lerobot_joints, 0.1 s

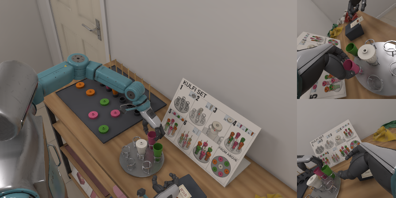R joints 60 55 -80 110 -3 -11 147, 517 -87 143, 10 93 -34, 99 -11 0, 29, tips 15 16 124, 15 77 125, 6 43 74. L joints 90 44 -95 90 93 -43 -11, 551 154 104, 0 -1 -100, -59 81 -1, 37, tips 15 -20 125, 21 -73 125, 4 -72 125. Torso joints 337. Base. Camera 275 -646 1083, 23 71 -67, 95 -30 1
{"right_j1.pos": 60.0, "right_j2.pos": 54.9, "right_j3.pos": -80.3, "right_j4.pos": 109.7, "right_j5.pos": -2.9, "right_j6.pos": -11.3, "right_j7.pos": 147.3, "right_grip.pos": 30, "right_thumb_x.pos": 15.2, "right_thumb_y.pos": 16.0, "right_thumb_z.pos": 124.4, "right_index_x.pos": 15.0, "right_index_y.pos": 77.0, "right_index_z.pos": 125.0, "right_middle_x.pos": 6.5, "right_middle_y.pos": 43.4, "right_middle_z.pos": 73.7, "left_j1.pos": 89.5, "left_j2.pos": 43.9, "left_j3.pos": -95.1, "left_j4.pos": 89.8, "left_j5.pos": 92.5, "left_j6.pos": -43.5, "left_j7.pos": -11.1, "left_grip.pos": 39, "left_thumb_x.pos": 15.1, "left_thumb_y.pos": -19.9, "left_thumb_z.pos": 124.5, "left_index_x.pos": 21.4, "left_index_y.pos": -72.5, "left_index_z.pos": 125.3, "left_middle_x.pos": 4.0, "left_middle_y.pos": -71.8, "left_middle_z.pos": 125.3, "t1.pos": 336.8, "forward.pos": 0.0, "left.pos": 0.0, "turn_left.pos": 0.0}

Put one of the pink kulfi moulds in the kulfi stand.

{"right_j1.pos": 60.0, "right_j2.pos": 54.9, "right_j3.pos": -80.3, "right_j4.pos": 109.7, "right_j5.pos": -2.9, "right_j6.pos": -11.3, "right_j7.pos": 147.3, "right_grip.pos": 30, "right_thumb_x.pos": 15.8, "right_thumb_y.pos": 16.6, "right_thumb_z.pos": 124.4, "right_index_x.pos": 14.5, "right_index_y.pos": 77.4, "right_index_z.pos": 125.0, "right_middle_x.pos": 6.5, "right_middle_y.pos": 43.7, "right_middle_z.pos": 73.5, "left_j1.pos": 89.4, "left_j2.pos": 43.9, "left_j3.pos": -95.1, "left_j4.pos": 89.8, "left_j5.pos": 92.5, "left_j6.pos": -43.5, "left_j7.pos": -11.1, "left_grip.pos": 43, "left_thumb_x.pos": 15.1, "left_thumb_y.pos": -17.6, "left_thumb_z.pos": 124.5, "left_index_x.pos": 21.4, "left_index_y.pos": -75.8, "left_index_z.pos": 125.3, "left_middle_x.pos": 4.1, "left_middle_y.pos": -75.0, "left_middle_z.pos": 125.2, "t1.pos": 336.8, "forward.pos": 0.0, "left.pos": 0.0, "turn_left.pos": 0.0}
